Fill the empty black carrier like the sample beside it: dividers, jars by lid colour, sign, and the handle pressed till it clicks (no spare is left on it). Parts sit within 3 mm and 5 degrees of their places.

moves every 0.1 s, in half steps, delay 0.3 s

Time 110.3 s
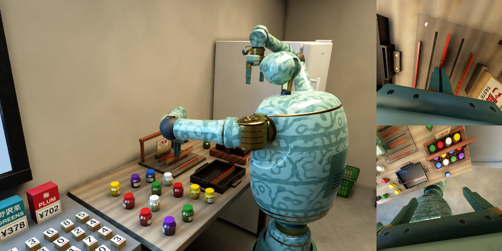C518 R585548582500600500571500571110e643524612 L491642571499600500420499560003e486579499

L588500435
L586500435
L580502440
L575506445
L553508460
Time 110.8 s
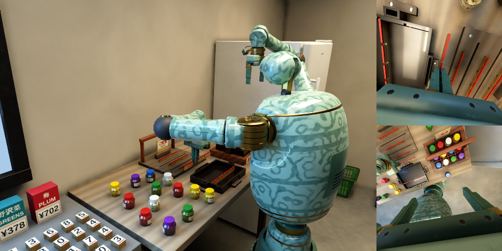C518 R585548582500600500571500571110e643524612 L515642553499600500420499560003e482576490

L533510475
L515508490
hold
hold
hold
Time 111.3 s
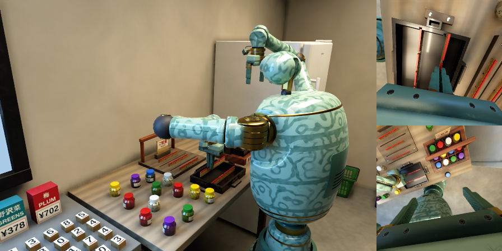C518 R585548582500600500571500571110e643524612 L531644541499600500420499560003e482575490

L502502500
L502504500
L502508500
L502512500
L500520500
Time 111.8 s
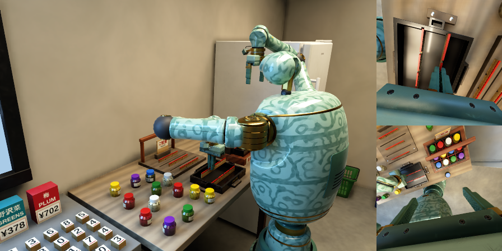C518 R585548582500600500571500571110e643524612 L531645541499600500420500560003e483576490

L500528500
L502528500
L502522500
L502512500
hold
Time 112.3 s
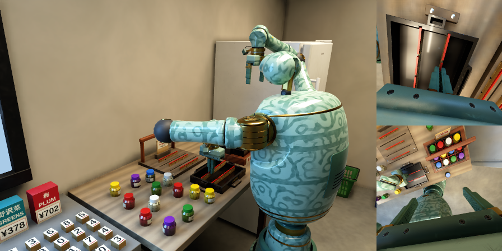C518 R585548582500600500571500571110e643524612 L531650541500600499420500560003e483579490

hold
hold
L500502500500500498515
hold
hold
L502498500502500500500
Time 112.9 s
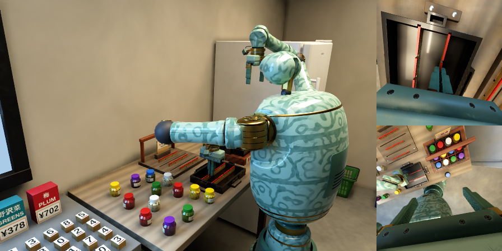C518 R585548582500600500571500571110e643524612 L532652541499600499420500560003e483581491

L502494500
L500484498
L498472500
L488462512
L474460528500500500508
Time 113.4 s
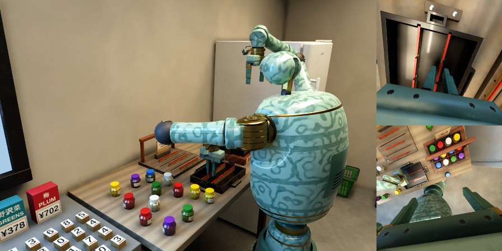C518 R585548582500600500571500571110e643524612 L532652541500600499420500560018e483581490

L456470549
L440482563
L431490572
L431496572
L435504568
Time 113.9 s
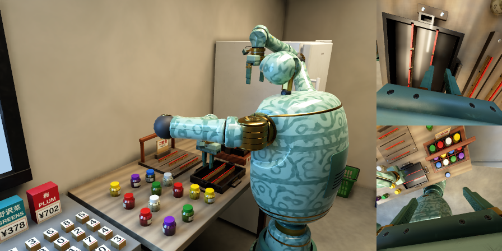C518 R585548582500600500571500571110e643524612 L526644547500600499420500560026e483575491

L444510558
L461516540
L479518523
L491512509
hold
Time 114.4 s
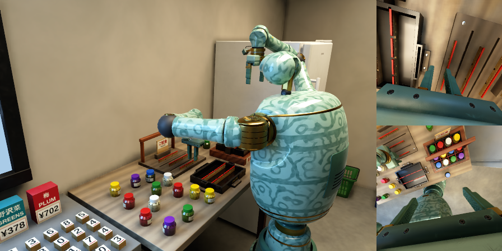C518 R585548582500600500571500571110e643524612 L508644566500600499420501560026e486577498

hold
hold
L502518498502500500500
L502536498
L500532500
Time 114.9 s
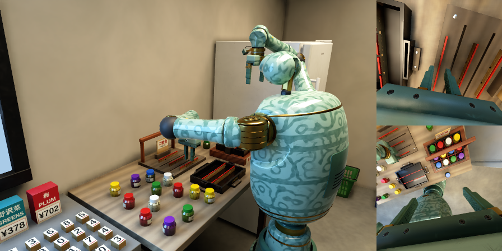C518 R585548582500600500571500571110e643524612 L505646569500600499420500560026e487579500

L500516500500500500474
hold
L502502500
L500500500
hold
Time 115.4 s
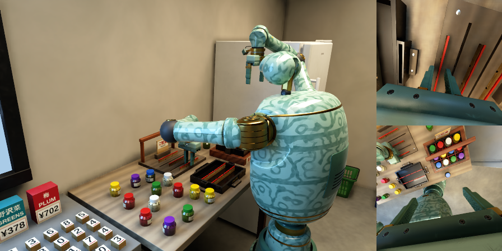C518 R585548582500600500571500571110e643524612 L505652569500600500420500560018e488583500

L500494500
L500484498
L502474498
L502470500500502500500
L506470499500516500500
L511474494500530500500
